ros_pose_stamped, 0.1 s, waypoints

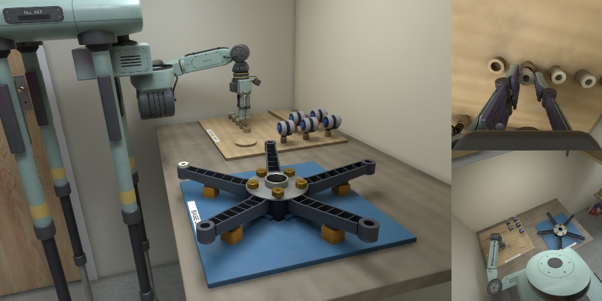R 583 224 73, 0 0 -100, -15 99 0, 23. Base. Camera 181 -1066 419, 23 91 -35, 96 -26 -6
pose: {position: {x: 0.5826, y: 0.2242, z: 0.0732}, orientation: {x: 0.073, y: -0.997, z: 0.000, w: 0.001}}
gripper: {position: 0.0230}
base: {forward: 0.0000, left: 0.0000, turn_left: 0.000}

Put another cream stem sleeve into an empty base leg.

pose: {position: {x: 0.5787, y: 0.1861, z: 0.1031}, orientation: {x: 0.069, y: -0.998, z: 0.000, w: 0.000}}
gripper: {position: 0.0004}
base: {forward: -0.0008, left: -0.0003, turn_left: 0.000}
